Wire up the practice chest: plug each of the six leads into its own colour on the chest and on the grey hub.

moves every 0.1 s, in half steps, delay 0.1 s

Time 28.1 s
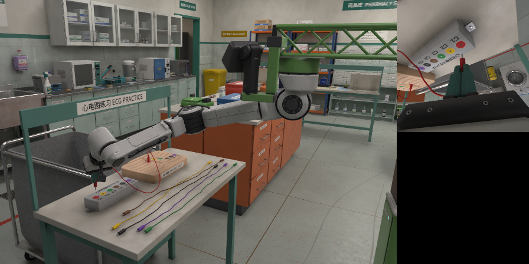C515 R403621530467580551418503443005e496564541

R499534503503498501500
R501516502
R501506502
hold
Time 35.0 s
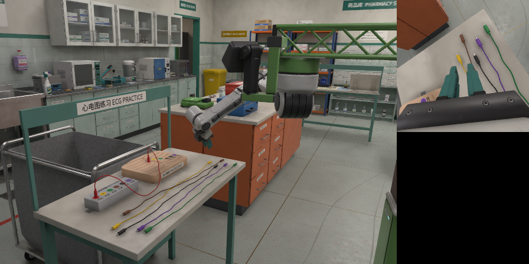C515 R519623645534576555572516433020e573536612

R548572558507480465500e500586500
R532572539503484475500e505594497
R518558522503490486500e510580494
R508536509501496494500e510554494
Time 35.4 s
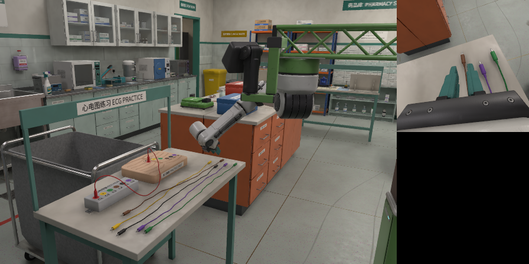C515 R528637657543565562582500443020e574553611

R502516503
hold
hold
hold
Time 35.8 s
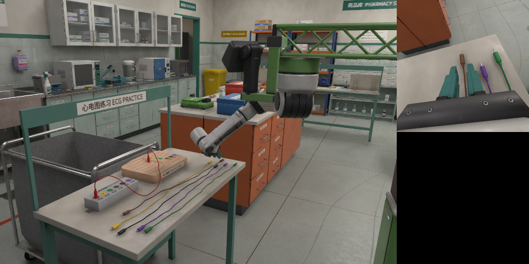C515 R528640657543564563582500443020e574556611

hold
R508514514
R515530528e513532494
R520536532501498502500e524548492
R517534527e522548491
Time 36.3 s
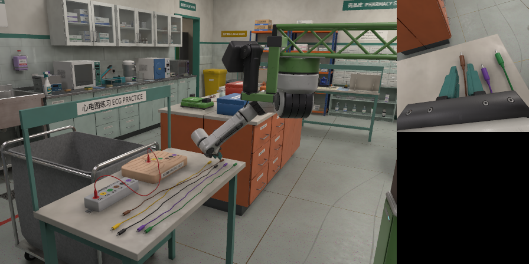C515 R531644661543564563582500443020e577562610

R512526519e514538492
R506520510e505534492
hold
R502504499
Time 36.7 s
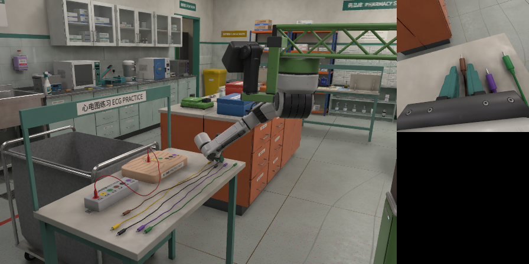C515 R533649664543564564583501444020e579567608

R500502500500500500500
R500502500500500500480
hold
hold
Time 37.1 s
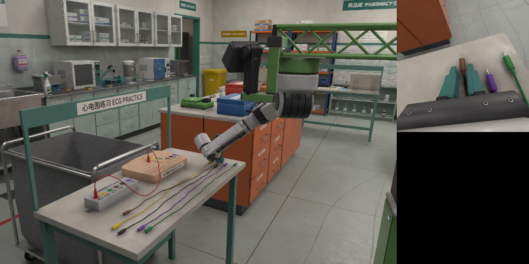C515 R533649664543564564583500444020e579568608

hold
hold
hold
hold
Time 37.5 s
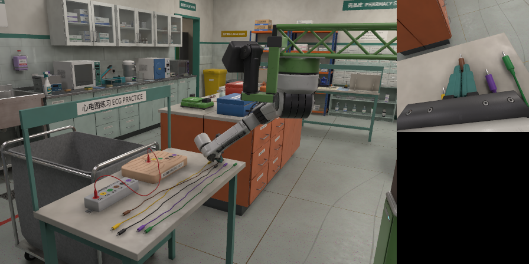C515 R533649664543564564583500444005e579568608

hold
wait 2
R494478494
R487452487498502504500
R476422484492510514500
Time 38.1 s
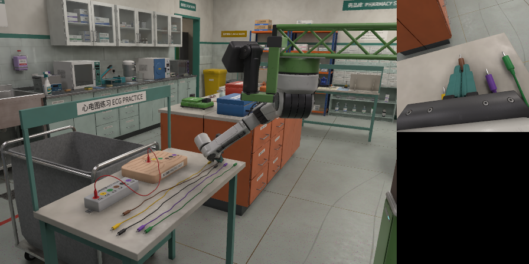C515 R533648664543564564583500444005e579567608

R466410483485518528500
R456402485481522538500
R448402485479524542500e515454509
R440408483477524543500
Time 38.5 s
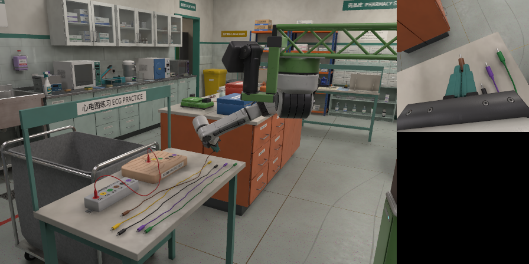C515 R524628660534579551574511433005e584556611

R433416483477526543500
R427432482477526543500
R420444481477524543500
R416460482476524545500
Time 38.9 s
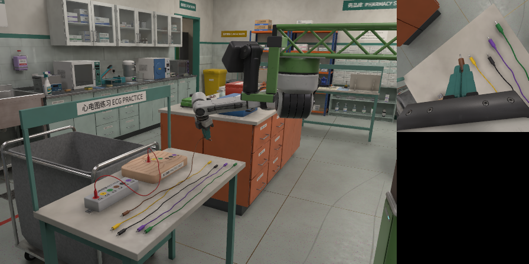C515 R510612657515594532555519419005e582553611

R413472481476526545500e477510498
R414482483478526544500
R416486482478524544500
R416492482478524544500
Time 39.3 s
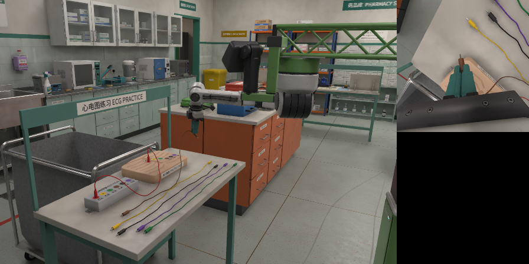C515 R491606653488598515533518407005e577557611

R417492484478524544500
R417494481477524543500e486538490
R421496483477526543500e490542487
R423506482478526544500e492554484
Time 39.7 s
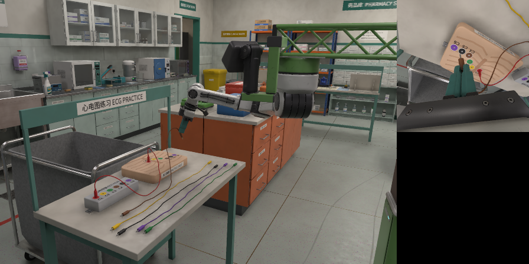C515 R476605650463593505514511402005e574563609

R428522483480524543500e493564478
R450556488485518533500e498570473
R475586494491510520500e499568472
R491590496496504509500e498554478
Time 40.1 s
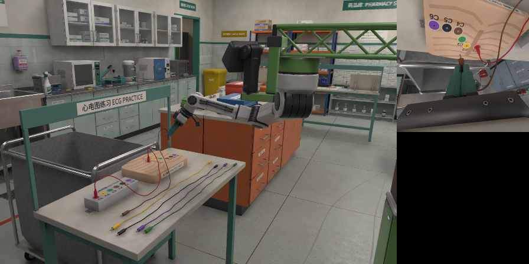C515 R461613646437578500495496400005e573579603

R497572499499502503500
R500552500
R503536501
R502520499
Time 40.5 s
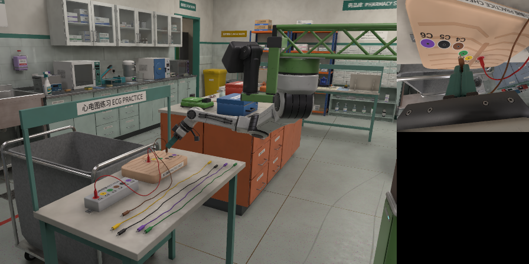C515 R460626646435576500494495400005e572584601

hold
hold
hold
hold
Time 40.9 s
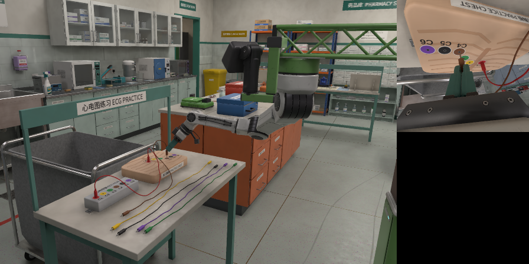C515 R461629646436577501494495400005e571585600

hold
R501502502
R501504502
R500508500
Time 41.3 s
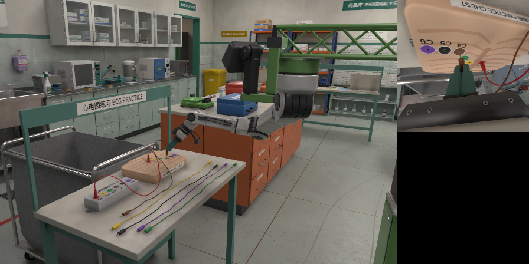C515 R461629646436577501494495400005e571585600

R500510500
R500512500
R500512500
R501514497
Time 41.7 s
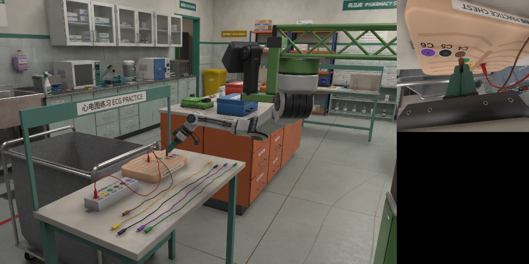C515 R461631646436576501494496400005e571586600

R502518496
R502522496
R502522496
R501526494
